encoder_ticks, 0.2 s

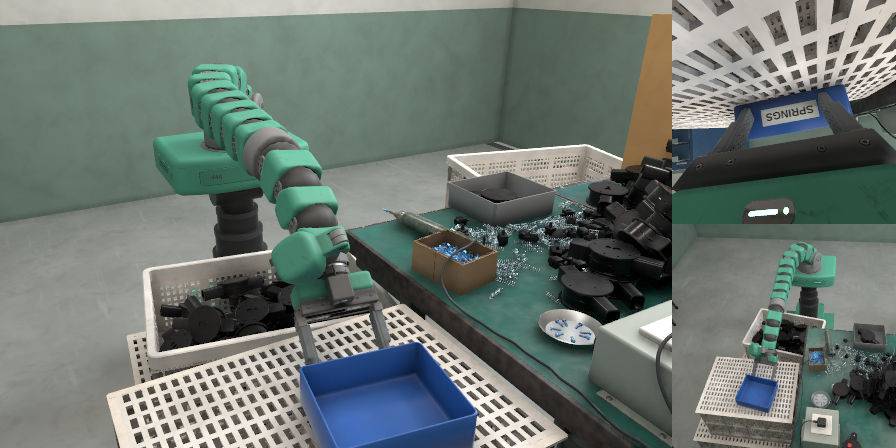R joints 33 32 -16 0 -11 13 10, 960 -153 -8, 75 -10 -65, 13 99 0, 91. Torso joints 187. Camera 1513 -467 473, -81 43 -40, 46 89 0
2422,2411,1867,2044,1924,2191,2165,91,187

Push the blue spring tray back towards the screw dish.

2400,2438,1896,2003,2021,2217,2001,91,185
